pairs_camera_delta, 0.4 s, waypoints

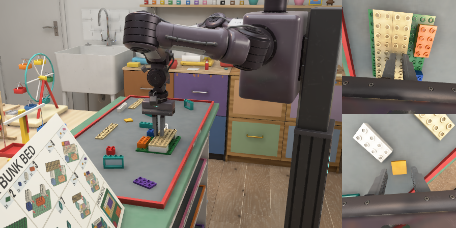R -52 -91 1808, 0 95 31, -47 -27 84, 45. L -44 67 1301, 0 95 32, -97 -8 23, 13. Base. Camera 530, 0 -95 -32

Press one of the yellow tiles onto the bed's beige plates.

R: position x=+0 y=+18 z=+6 | L: position x=+0 y=+2 z=+0 rotation rx=+0.2 ry=+0.0 rz=+0.1 grip=+1 | base forward=+0 left=+0 turn_left=+0.0
